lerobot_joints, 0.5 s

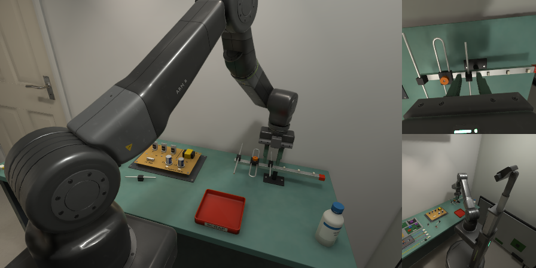R joints 24 65 63 0 52 -24, 603 -313 82, 0 0 -100, 1 -100 0, 34. Torso joints 453. Base. Camera -127 -263 549, 84 26 -47, 31 -95 3
{"j1.pos": 23.9, "j2.pos": 64.7, "j3.pos": 63.0, "j4.pos": -0.2, "j5.pos": 52.4, "j6.pos": -24.2, "grip.pos": 31, "t1.pos": 453.4, "forward.pos": 0.0, "left.pos": 0.0, "turn_left.pos": 0.0}

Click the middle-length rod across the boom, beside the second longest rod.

{"j1.pos": 22.4, "j2.pos": 60.4, "j3.pos": 67.4, "j4.pos": -0.2, "j5.pos": 52.3, "j6.pos": -24.2, "grip.pos": 31, "t1.pos": 453.4, "forward.pos": 0.0, "left.pos": 0.0, "turn_left.pos": 0.0}
